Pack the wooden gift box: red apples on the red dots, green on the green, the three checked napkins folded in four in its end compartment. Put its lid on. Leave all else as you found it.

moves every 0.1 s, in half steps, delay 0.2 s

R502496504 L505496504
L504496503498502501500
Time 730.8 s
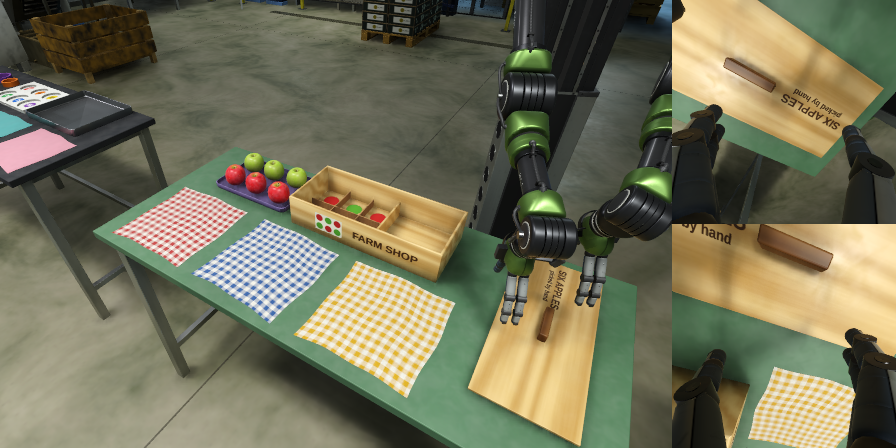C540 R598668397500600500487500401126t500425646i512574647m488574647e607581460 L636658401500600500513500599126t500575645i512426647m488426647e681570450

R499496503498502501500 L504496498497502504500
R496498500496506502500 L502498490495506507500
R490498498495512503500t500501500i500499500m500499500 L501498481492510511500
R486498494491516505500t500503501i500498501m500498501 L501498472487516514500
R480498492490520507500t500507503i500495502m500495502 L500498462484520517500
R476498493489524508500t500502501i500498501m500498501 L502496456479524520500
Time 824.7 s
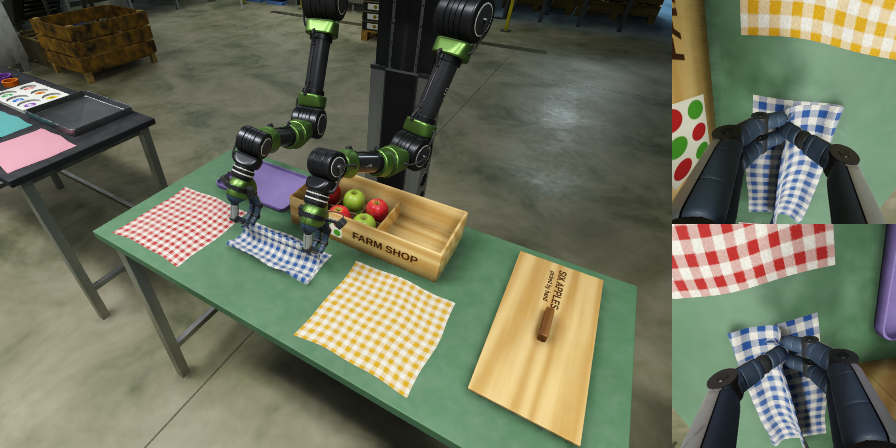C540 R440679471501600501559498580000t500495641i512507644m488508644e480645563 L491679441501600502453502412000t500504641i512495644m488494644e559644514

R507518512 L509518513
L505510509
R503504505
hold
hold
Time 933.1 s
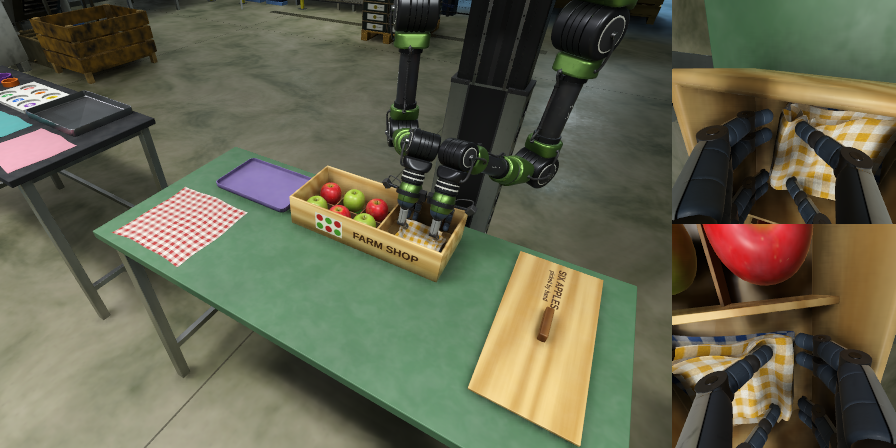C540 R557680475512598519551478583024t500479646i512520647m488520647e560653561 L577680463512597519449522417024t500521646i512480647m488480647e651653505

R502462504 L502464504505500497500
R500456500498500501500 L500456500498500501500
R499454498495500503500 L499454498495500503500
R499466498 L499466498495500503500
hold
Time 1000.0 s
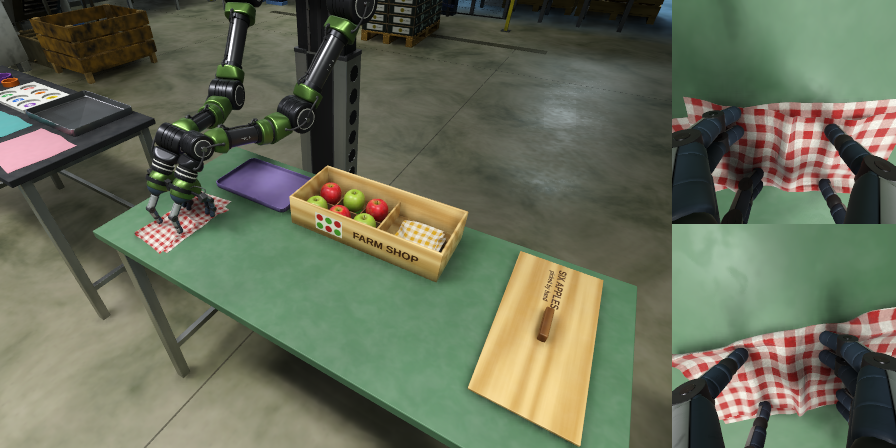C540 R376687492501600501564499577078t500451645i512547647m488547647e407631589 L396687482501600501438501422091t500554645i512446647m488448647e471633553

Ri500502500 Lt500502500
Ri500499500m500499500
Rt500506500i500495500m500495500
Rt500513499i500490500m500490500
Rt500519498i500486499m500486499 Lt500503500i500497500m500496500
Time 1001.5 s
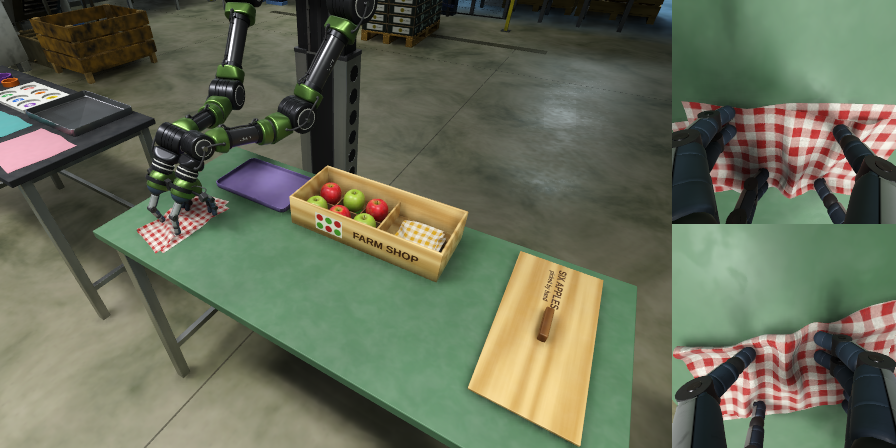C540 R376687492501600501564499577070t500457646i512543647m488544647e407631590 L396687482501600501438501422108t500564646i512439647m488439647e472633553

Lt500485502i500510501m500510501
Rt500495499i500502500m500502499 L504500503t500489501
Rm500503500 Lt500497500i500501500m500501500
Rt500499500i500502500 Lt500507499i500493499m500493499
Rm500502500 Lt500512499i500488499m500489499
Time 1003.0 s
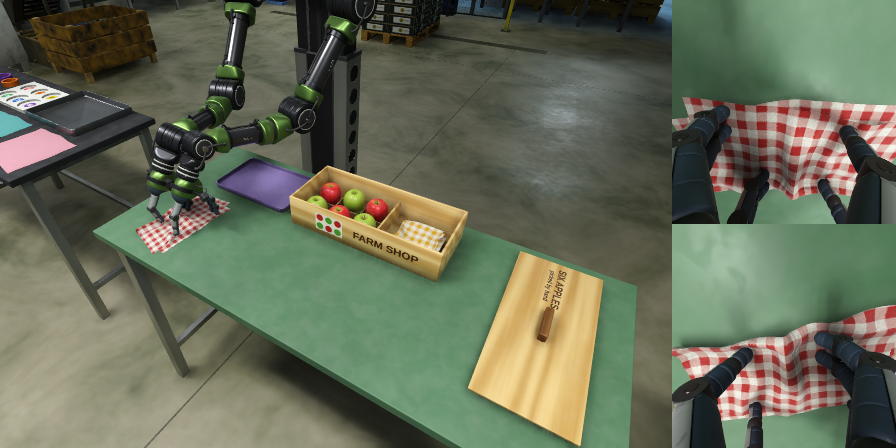C540 R376687492501600501564499577066t500458645i512540647m488541647e407631590 L397687482501600501438501422122t500572645i512433647m488433647e472634553

Rt500489500i500511500m500510500
Rt500491500i500509500
Rt500494500i500506500
Rt500496500
Rt500497500
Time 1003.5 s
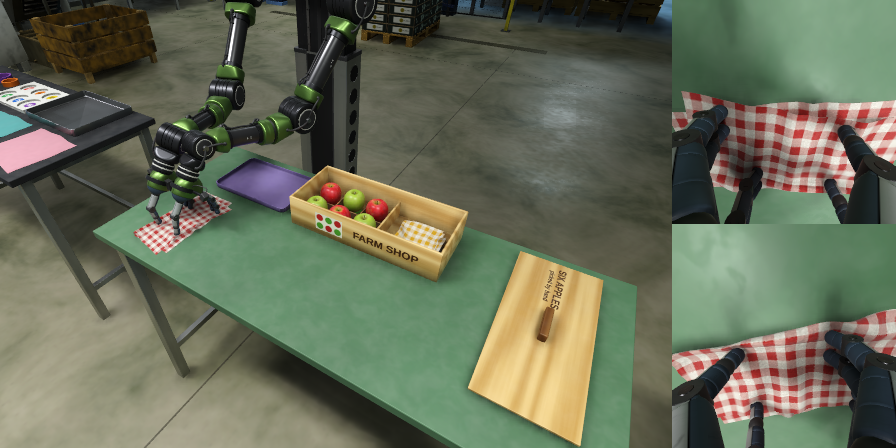C540 R376687492501600501564499577089t500446645i512553647m488552647e407631590 L397687483501600501438501422121t500570645i512432647m488431647e472634554

Rt500499500m500499500
Rt500506500i500497500m500496500
Rt500511500i500493500m500493500
Rt500514500i500490500m500491500
Rt500510500m500492500
Rt500507500i500493500m500494500
Ri500495500m500495500
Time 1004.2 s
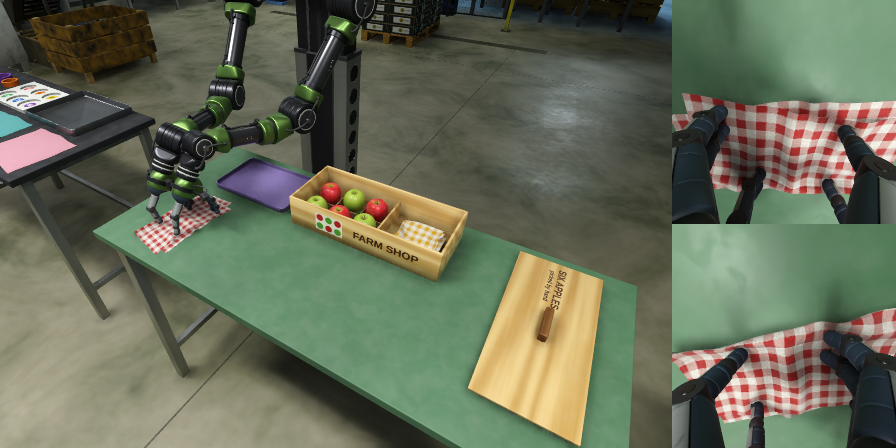C540 R376687492501600501564499577078t500453645i512549647m488546647e407631590 L397687483501600501438501422121t500570645i512432647m488431647e472634554

Rt500503500i500496500m500496500
Ri500497500
Rm500498500
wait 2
Rt500501500m500501500 L501498502498500501500
Rt500499500i500501500m500502500 L501496502496500502500
Rt500497500m500504500 L502496504
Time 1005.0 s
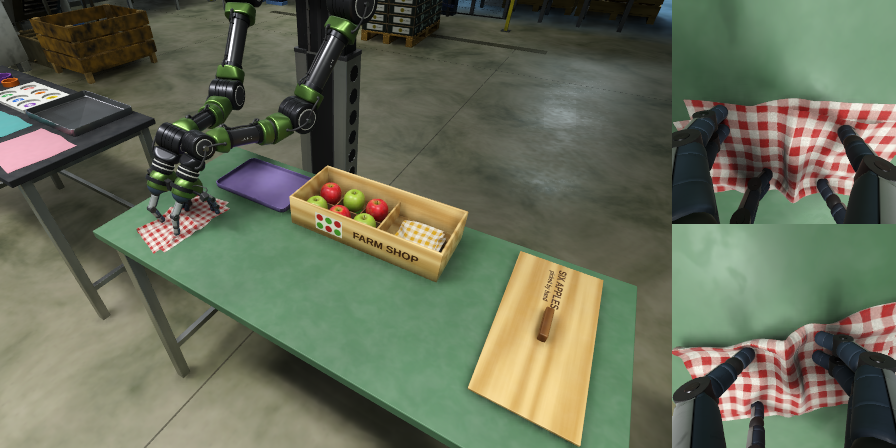C540 R376687492501600501564499577064t500459645i512541647m488539647e407631590 L397687483501600501438501422121t500570645i512432647m488431647e472634554

Ri500502500m500504500 L506498506
Rt500497501 L507498510
Rm500503500 L508498511
Rt500498501m500502500 L509498513
Rt500498500m500501500 L511500512
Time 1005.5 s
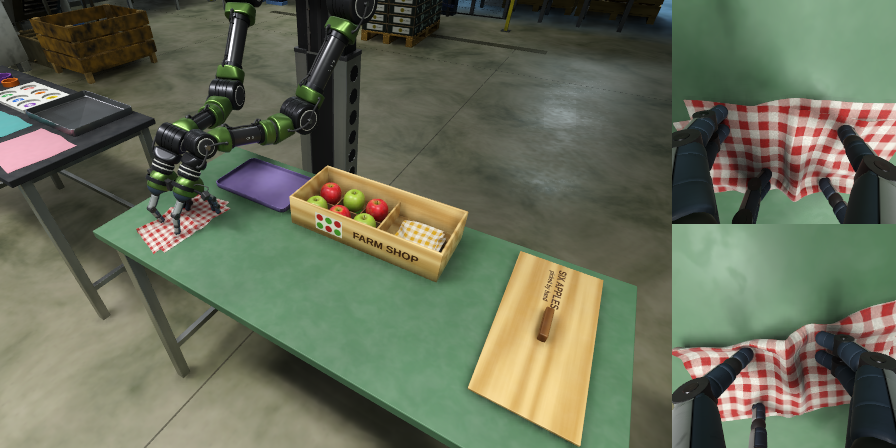C540 R376687492501600501564499577068t500457645i512543647m488542647e407631590 L397687483500600499438499422121t500570645i512432647m488431647e473635555

Rm500499500 L512500514
L512500514
L509498513
L508498511
L506500508
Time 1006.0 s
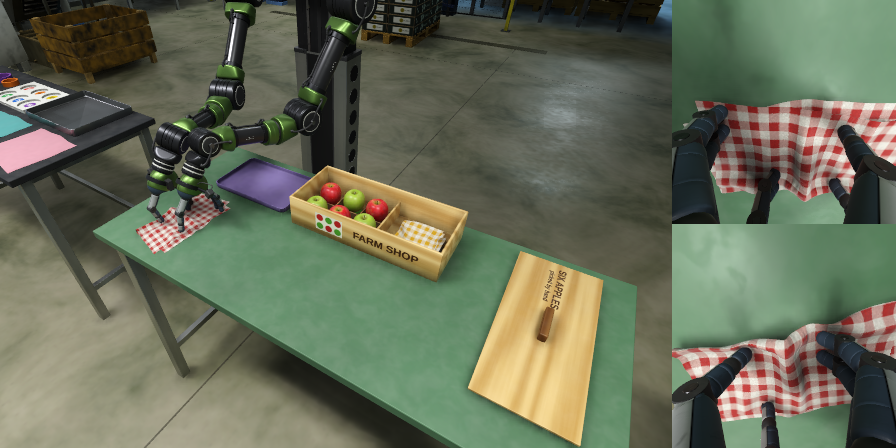C540 R376687492501600501564499577071t500456645i512543647m488544647e407631590 L399687486500600499438499422121t500570645i512432647m488431647e476637557

R501500502 L506498506
R501496502 L502494504
R501490502 L501488502t500497500i500502500m500503500
R501480502 L501482502t500491502i500506501m500506501
R501472502t500501500 L501476502t500484503i500512502m500512502
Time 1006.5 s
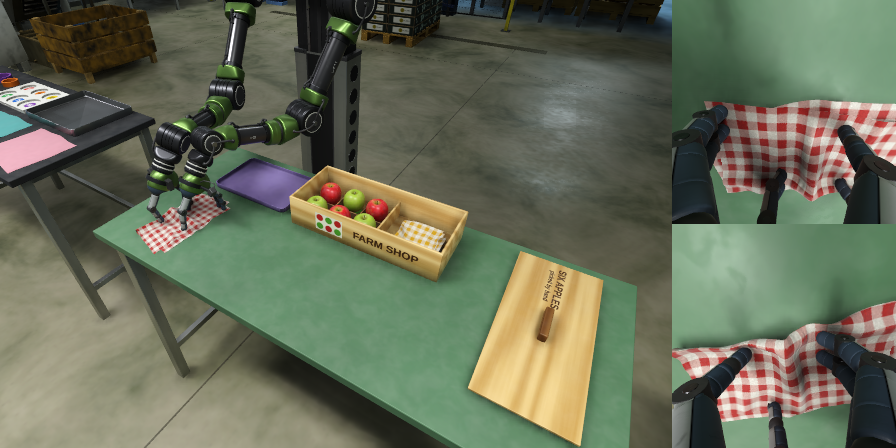C540 R376687492501600501564499577071t500455645i512543647m488543647e407631590 L401687487500600499438499422121t500570645i512432647m488431647e477639558

R501476502 L501480502t500499500i500501500m500501500
R501484502 L500486500t500496500i500503500m500504500
R501488502500498500500 Lt500503498i500499499m500499499
R501490502 L499494498500498500500t500499500i500501500m500501500
R502492504500496500500 L499496498500496500500t500490501i500508501m500508501
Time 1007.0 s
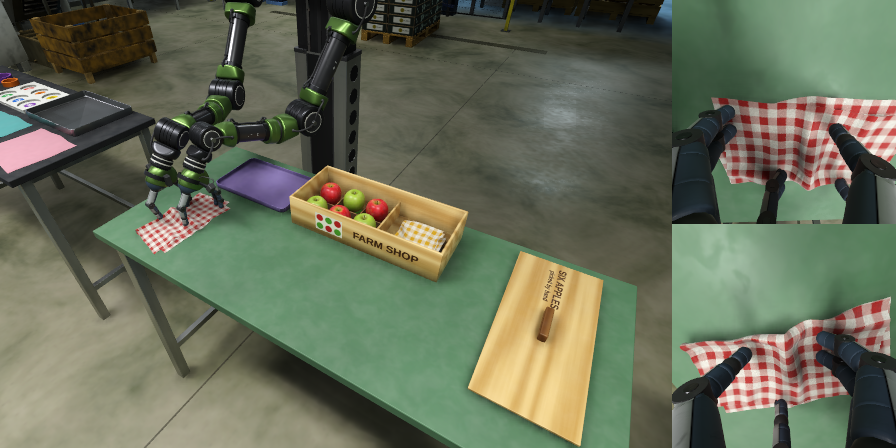C540 R376683492501600501564499577071t500455646i512543647m488543647e407631590 L401683487500600499438499422105t500560647i512439648m488439648e477638558

R502492504500496500500 L496494497t500498499i500502499m500503499
R502492504500496500500 L496494497500496500500t500500499i500501499
R499490503500494500500t500503500i500497500m500497500 L495494496500496500500t500500499i500501499m500501499
R499494503500494500500t500507500i500495500m500495500 L495496496502496499500t500497499i500503499m500504499
R501496502500494500500t500503500i500497500m500497500 L494496494502494499500i500507500m500505500
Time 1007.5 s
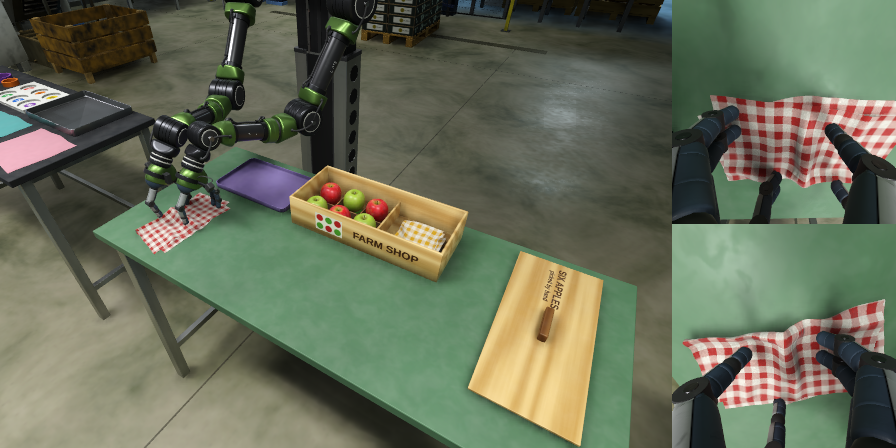C540 R376681492501600501562498579070t500456646i512543647m488543647e407631590 L400682487500600499439499420096t500556646i512443647m488444647e476637557

R502498504500494500500t500503500i500497500m500497500 L494494492t500496500i500504500m500505500
R502498504500494500500t500510498i500491499m500491499 L494496494500494500500t500495500i500505500m500506500
R500498504500494500500t500505500i500495500m500495500 L494496494500494500500t500495500i500505500m500505500
R502498504500494500500t500503500 L493496495500494500500t500495500m500505500
R502498504500494500500t500510499i500492499m500492499 L493496495500494500500t500495500i500505500m500505500
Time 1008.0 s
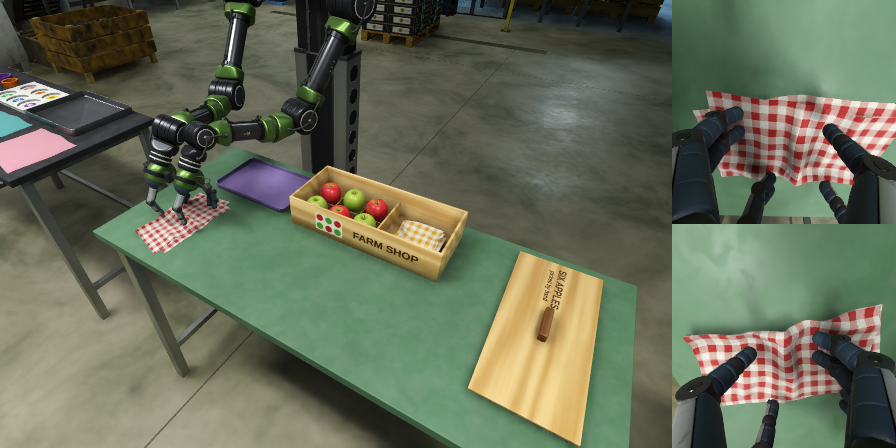C540 R376681492501600501558498582057t500463645i512537646m488537646e406632590 L398682485500600500443500418085t500551646i512449647m488450646e474636556

R501498502500494500500t500504500i500495500m500495500 L494498494500494500500t500495500i500505500m500505500
R499498503500494500500t500503500i500495500m500496500 L494500494t500495500i500505500m500505500
R499498503500494500500t500504500i500497500m500497500 L495500496502496499500t500495500i500505500m500505500
Rt500513497i500491498m500491498 L495498496502496499500t500495500i500505500m500505500
R502498504500496500500t500503501i500496501m500496501 L495498496t500495500i500505500m500505500
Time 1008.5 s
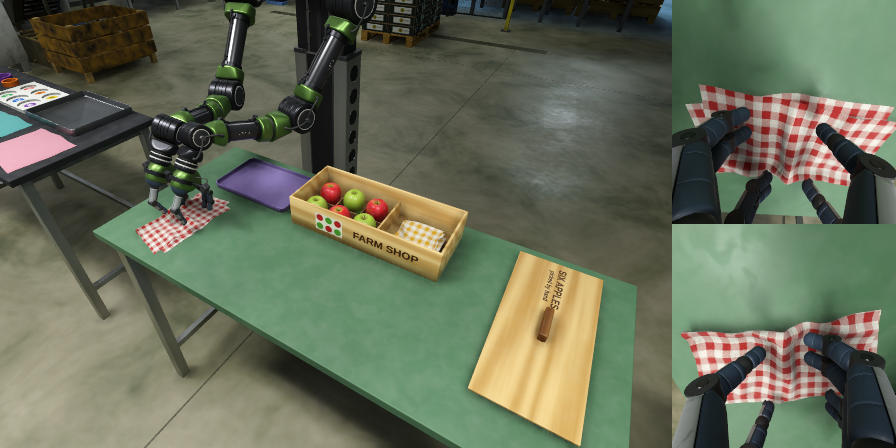C540 R376681493501600502554498584041t500471645i512529646m488529646e406632591 L397682483501600501446501416070t500544646i512456647m488457646e472634554

R502498504500496500500t500499501i500500501m500500501 L496500497500496500500t500495500i500505500m500505500
Rt500504500i500496500m500496500 L499502498t500495500i500505500m500505500
Rt500498500i500499500m500499500 Li500505500m500504500
R501498502500498500500 L500502500500498500500t500496500m500503500
Rt500496501 Lt500489498i500508499m500508499
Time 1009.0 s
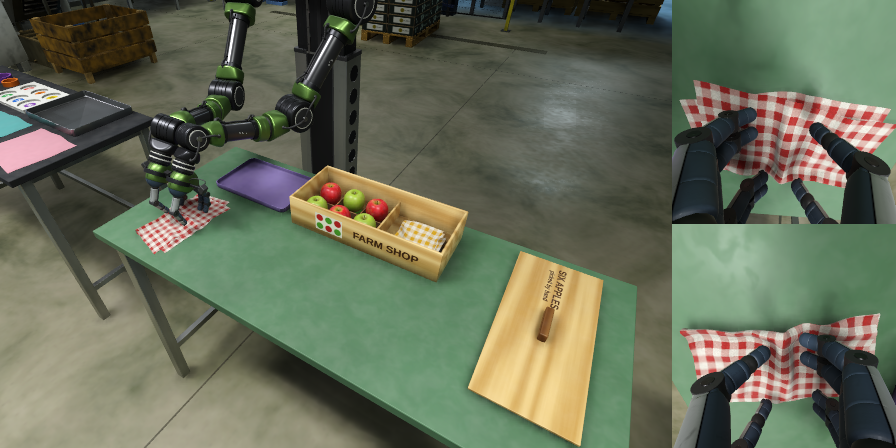C540 R376681493501600502551498586030t500477645i512524646m488524646e406632591 L396682482501600501449502414056t500536646i512463647m488464646e470632553

Lt500499500i500502500m500501500
Lt500503500
hold
hold
R501502502 L502500499i500499500
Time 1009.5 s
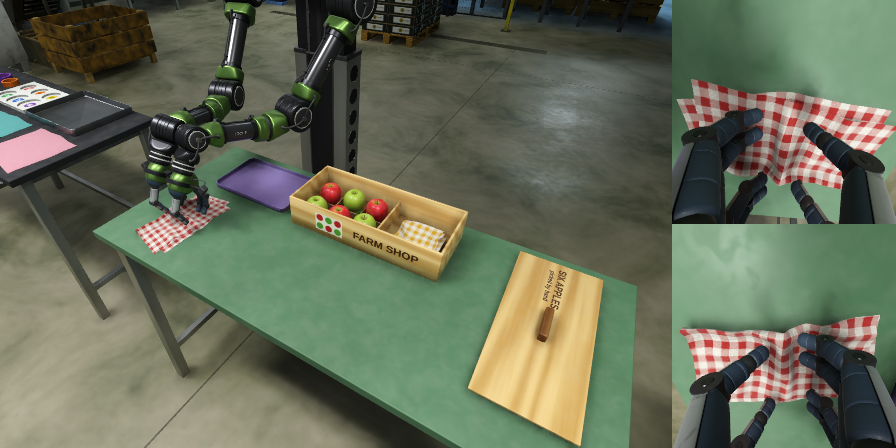C540 R376681493501600502550498586031t500475645i512523646m488523646e406632591 L395682482501600502449502414046t500532645i512468647m488469646e470632553

R501508502 L500504496
R501514502502500499500 L499508494
R503516501 L496510493
R502516499 L496512493
R502514499 L496510493
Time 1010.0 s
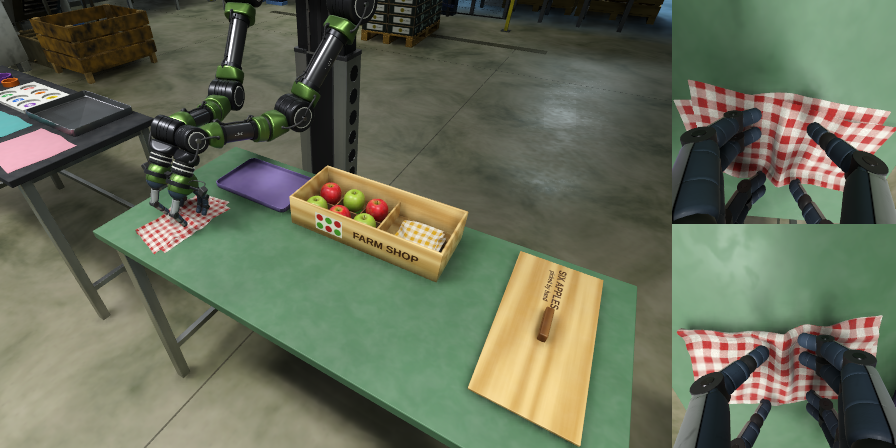C540 R376682493501600502550498586031t500475645i512523646m488523646e406632591 L395683481501600502449502414050t500534645i512467647m488468646e469631552

R501512502 L498510496
R502512504 L500508500500500500500
R502510504 L501508502
R501508502 L501508502
R501506502 L501506502
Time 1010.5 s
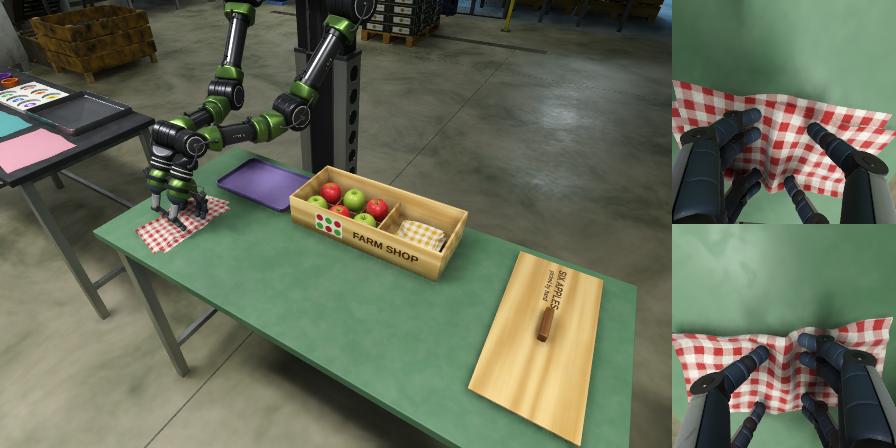C540 R376686493502600503550497586031t500475645i512523646m488523646e406632591 L394686480501600502449502414050t500534645i512467647m488468646e468630551

R501506502 L503506501
R501506502
Lt500498500i500502500m500502500
R503506505 L503504505t500493499i500506499m500506499
R504506507 L507504510t500484497i500512498m500512498
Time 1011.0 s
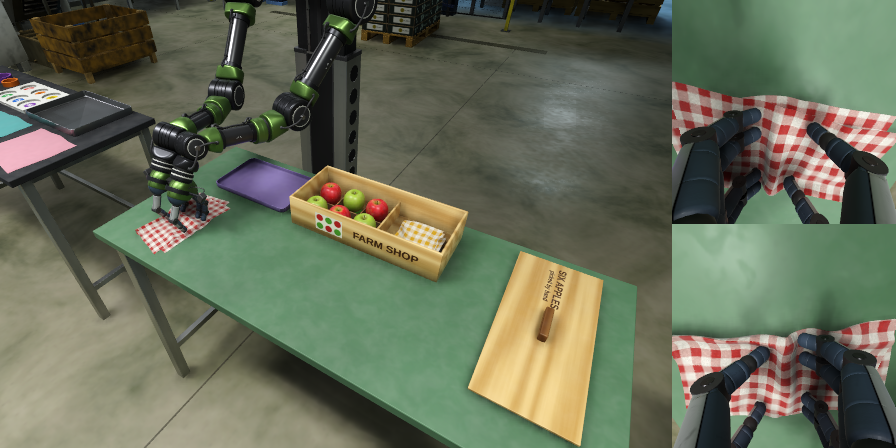C540 R376687493501600502550498586030t500476645i512523646m488523646e406632591 L394687480501600501449502414050t500534645i512467647m488468646e468630551

R505506509t500498501 L509504513502500499500t500476492i500519495m500518495
R506506511 L510502515t500478492i500519495m500518495
R506506511 L507500514t500486496m500513497
R507506512 L507498514t500497501i500505500m500505500
R507508514t500507498i500495499m500495499 L507498514t500503504i500500502m500500502
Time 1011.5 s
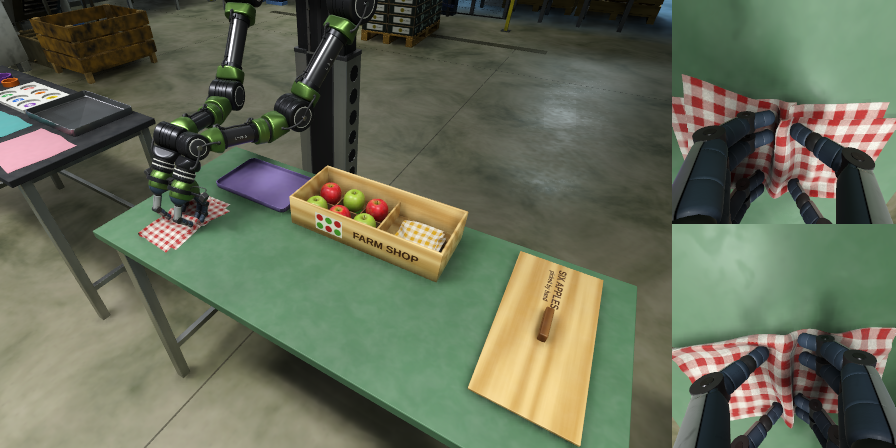C540 R376687493501600502551498586031t500475645i512523646m488523646e406633591 L395688481501600502449502414016t500515640i512482643m488482643e469631552

R508508516t500514495i500490497m500490497 L509500513502500499500t500504504i500498503m500499503
R508506516t500522492i500484495m500484495 L509500513t500506503i500497502m500497502
R507504514t500520492i500484495m500484495 L509500513t500506503i500496502m500496502
R507500512502500499500t500514494i500487496m500487496 L508500516502500499500t500507503i500494502m500494502
R507500514t500510497i500489497m500490497 L508502516t500503503i500498502m500498502
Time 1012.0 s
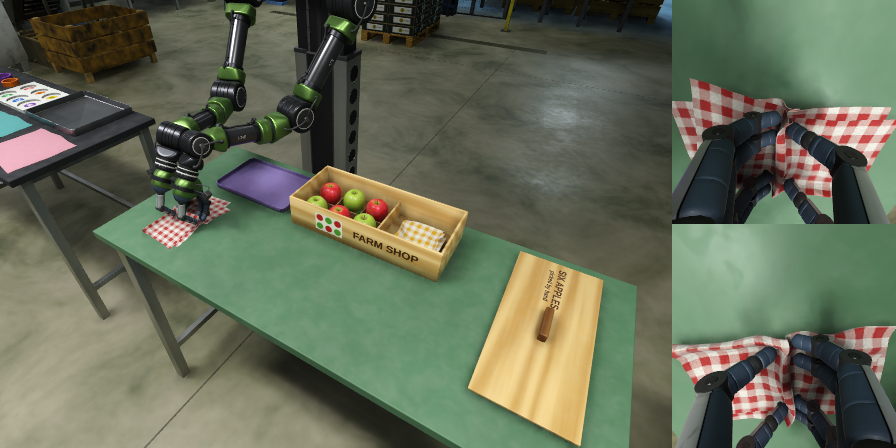C540 R377688495501600502550497586010t500487641i512514644m488514644e407634593 L397688484501600503449503414007t500512642i512488644m488488644e471633554

R507502514502500499500t500509497i500490497 L508504516t500497500i500503500m500503500
R510502515504500498500t500511496i500490497m500490497 L510506515503500496500t500488495i500511496m500511496
R512502519t500512495i500489496m500489496 L513506520t500480490i500517493m500518493
R514502522504500498500i500488496m500488496 L514504522504500498500t500482492i500515494m500515494
R510502519t500513494i500488495m500488495 L509500518t500487494
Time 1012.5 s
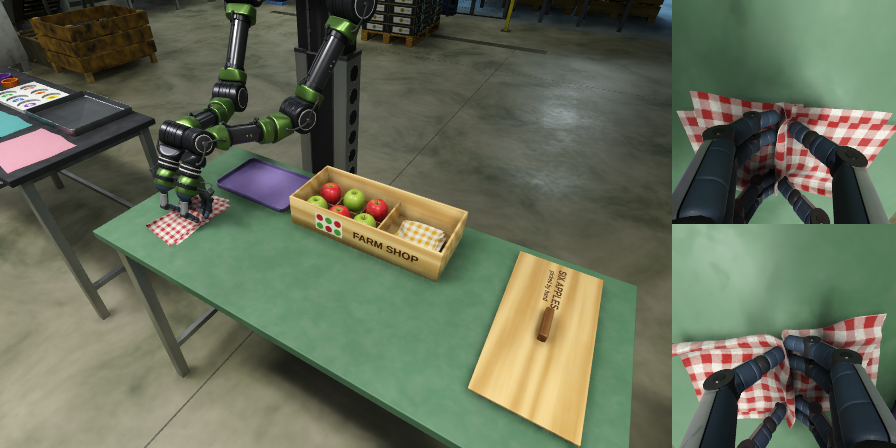C540 R379688498502600503551496586000t500493640i512509644m488509644e408636595 L398687487502600503449504414007t500512643i512488645m488488645e473635556

R507502512i500487495 L506500511502500499500m500511496
Rm500487495 Lt500487493i500512495m500512495
Rt500514494
Rt500514493
Rt500515493i500487494m500487494 L503500501
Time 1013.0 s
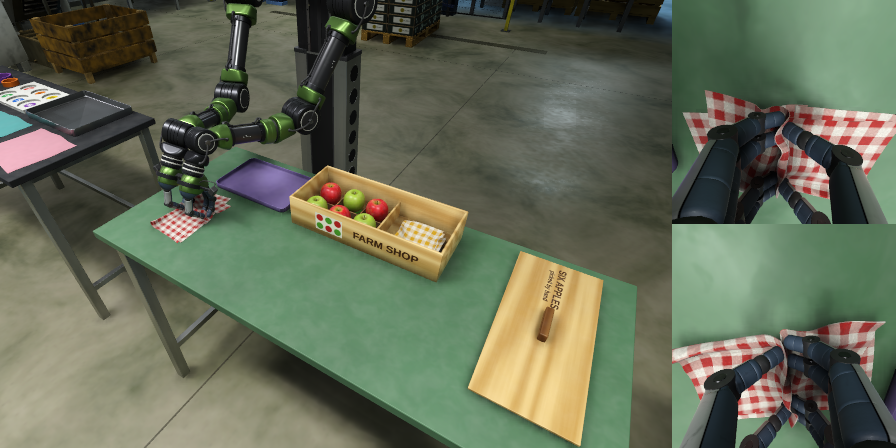C540 R381688501503600505551495586000t500492641i512508644m488509644e408637597 L400688490503600505449506414000t500506641i512492644m488493644e474636557

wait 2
R501500502 L501498502
R501498502i500486494 L501494502498500501500
R501492502498500501500 L501490502
R502486504 L501484502496500502500
R502480504496500502500m500486494 L501478502
R502474504496500502500 L501474502496500502500i500512495
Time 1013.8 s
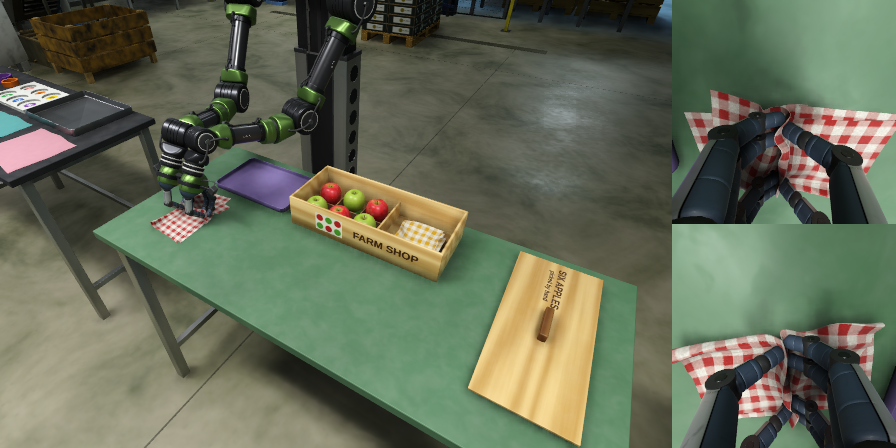C540 R381687501503600505551495586000t500493642i512509645m488509645e408637597 L400687490503600504449505414000t500506641i512492644m488493644e474637557

R501472502 L501472502
R501470502496500502500t500516492 L501470502496500502500i500512495m500512495
R501470502 L503470501t500487494
R501470502 L503470501i500512495
R501474502i500485493 L503472501t500486494
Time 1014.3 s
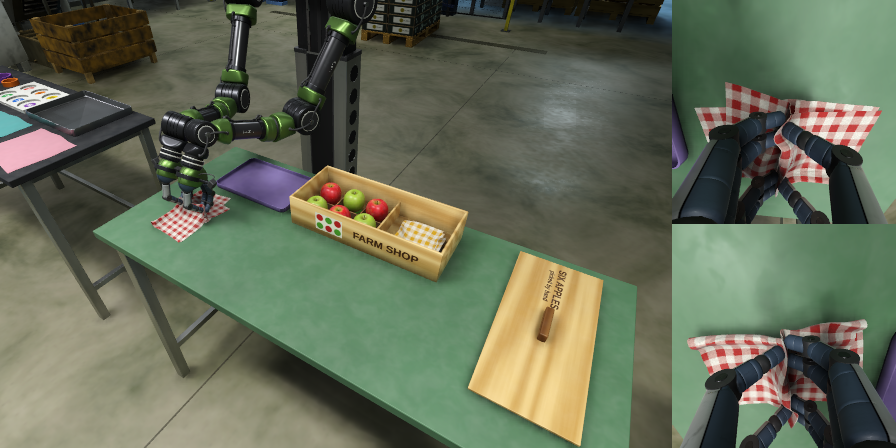C540 R381682501501600502551497586000t500493642i512509645m488509645e409638598 L400682490502600502449503414000t500506641i512493644m488493644e474637558

R501478502 L501478502t500486493i500513494m500512494
R501486502 L501486502m500513494
Li500514494
hold
hold
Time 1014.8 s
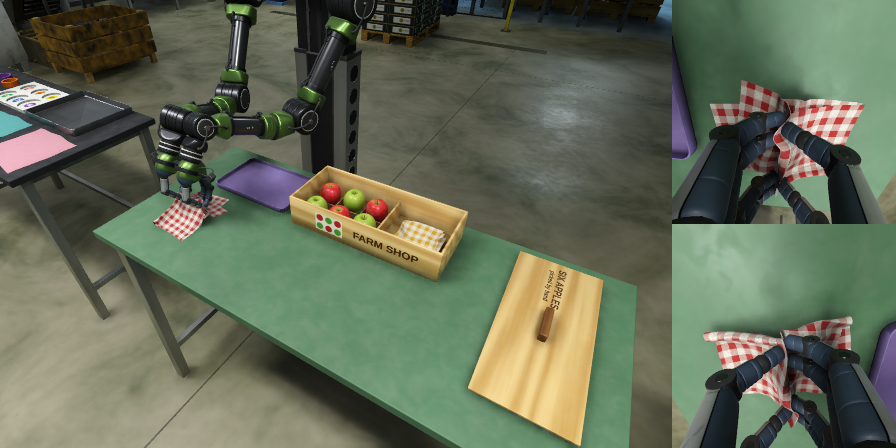C540 R381677501501600502551498586000t500493642i512509645m488509645e409638598 L400677490502600502449502414000t500505641i512492644m488493644e474637558

R501494502 L501494502t500486493
R501488502 L501488502
R501480502498500501500 L501480502
R501476502 L503476501
R501474502 L503472501
R501472502 L503472501
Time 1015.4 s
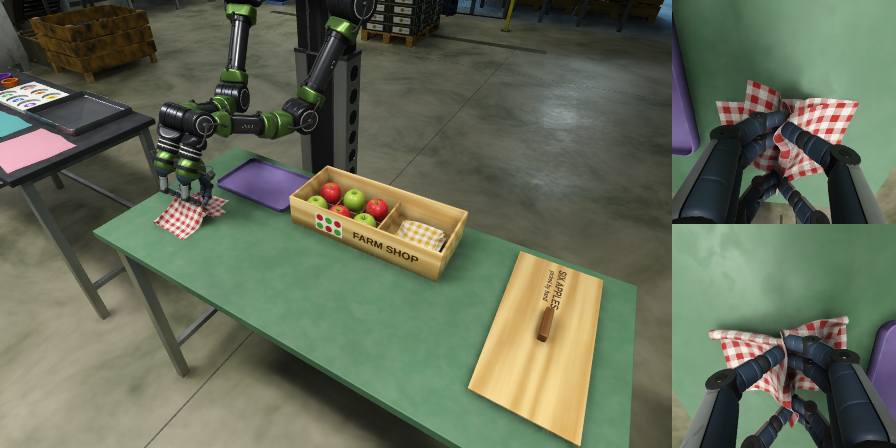C540 R381675501501600501551498586000t500493642i512509645m488509645e409637598 L400675490502600502449502414000t500505641i512493645m488493644e474637558

R501470502 L501470502
R501470502 L501472502m500514494
R501472502 L501472502
R501474502 L501476502t500485492
R501478502 L501478502i500514493
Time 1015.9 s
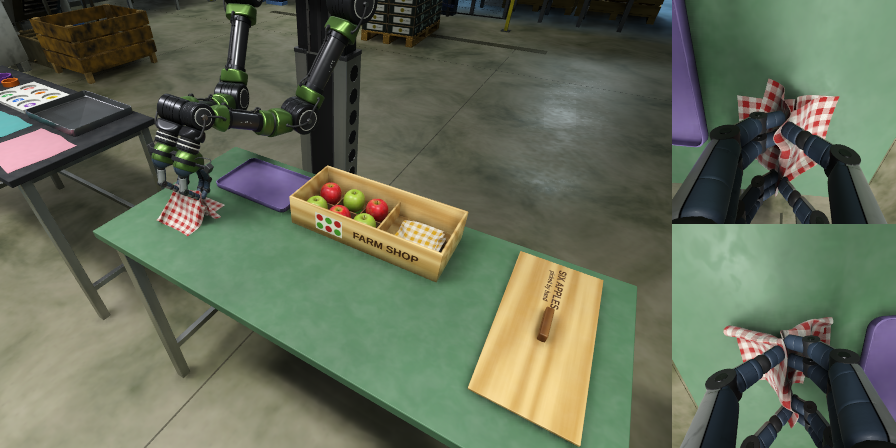C540 R381669501501600501551499586000t500493642i512509645m488509645e408637597 L400669490502600502449502414000t500506641i512493645m488493645e473636557

R501484502 L501484502
R501490502
L501494502
hold
hold
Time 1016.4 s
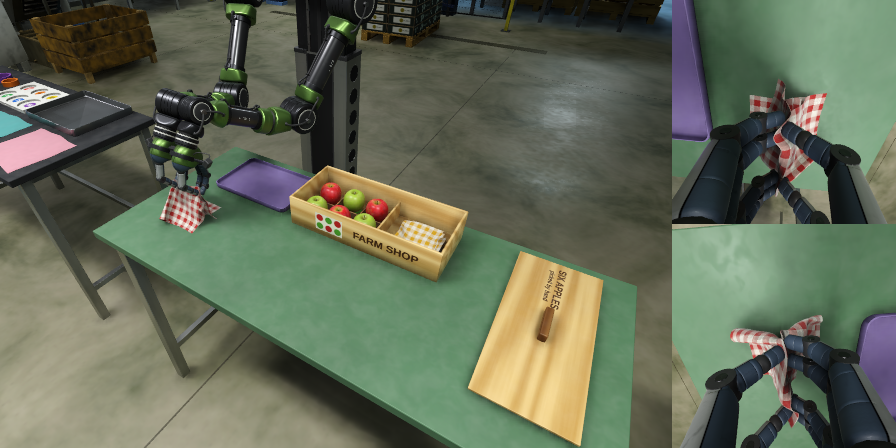C540 R381665501501600501551499586000t500493642i512509645m488509645e408636596 L400666490502600502449502414000t500506641i512493645m488494645e472635556

hold
R499500498 L501500497
R497504495 L497504495
R495508491 L494508489
R492512489 L493512488
R491516487 L493518486
R491520487 L493522488498500501500
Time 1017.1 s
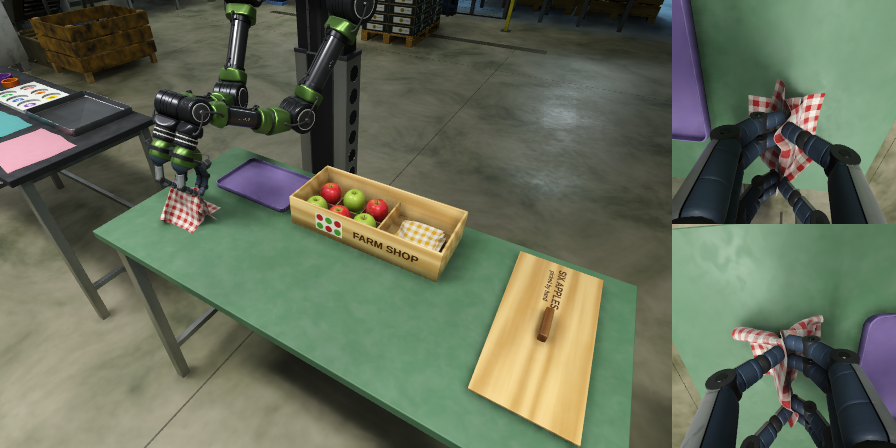C540 R380666500501600501551498586000t500493642i512509645m488509645e408635595 L400666489502600502449502414000t500506641i512493645m488494645e472635556

R494526489 L493524488
R495528491 L495526491
R496530493 L496528493
R497528495 L497530495
R498528496 L498530496
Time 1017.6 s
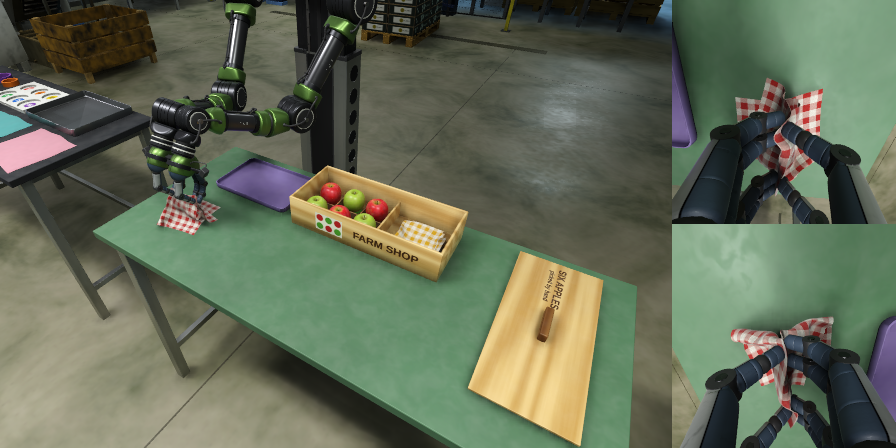C540 R378671497501600501551498586000t500493642i512509645m488509645e407634593 L398671485501600501449502414000t500506641i512493645m488494645e471634554

R500530500 L499530498
R500530500 L501528502
R501530502 L501528502
R501526502 L501528502
R502526504 L501526502
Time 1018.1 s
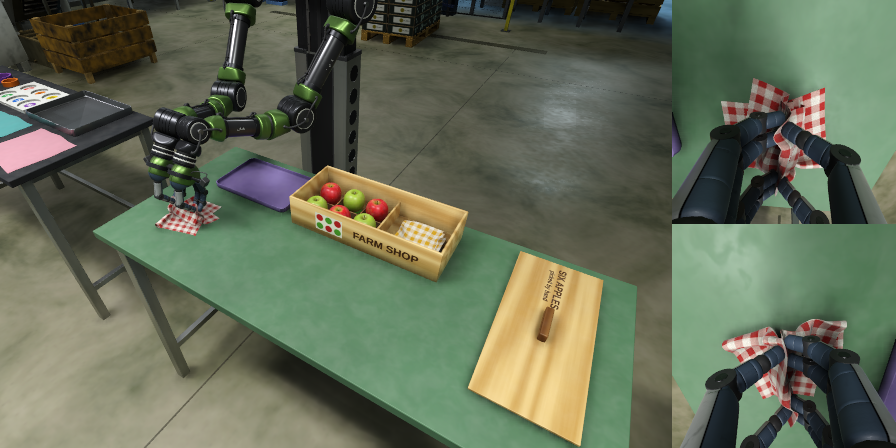C540 R378677496501600501551498586000t500493642i512509645m488509645e407634593 L397678484501600501449502414000t500506641i512493645m488494645e471634554

R501522502 L503522501
R501518502 L503518501
R501512502 L501512502
R499508503 L502508504
hold
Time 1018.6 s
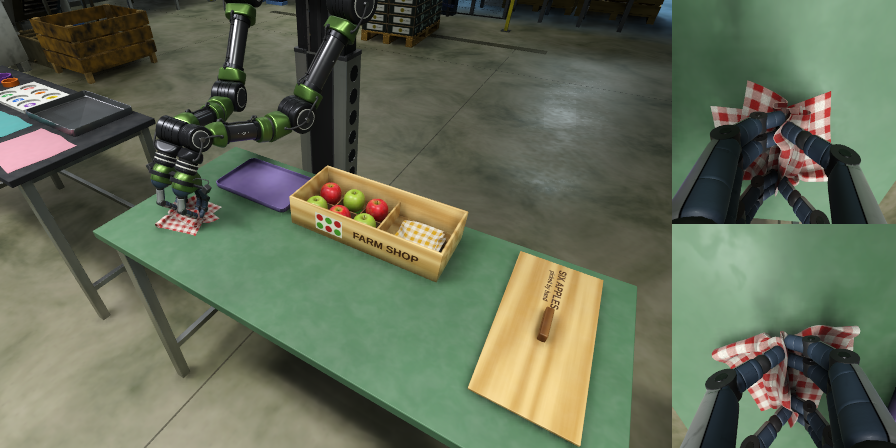C540 R378683495501600501551498586000t500493642i512509645m488509645e407635594 L397683484501600501449502414000t500506641i512493645m488494645e471634555

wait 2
R501500502
hold
Rt500515493i500486494m500487494 Lt500486493i500513494m500513494
Rt500507497i500493497m500493497 Lt500494497i500507497m500506497
Rt500497502i500502500m500502500 Lt500505502i500497500m500496500
Rt500491504i500506502m500506502 Lt500510504i500492502m500492502
Rt500490504i500507502m500507502 Lt500511504i500491502m500491502
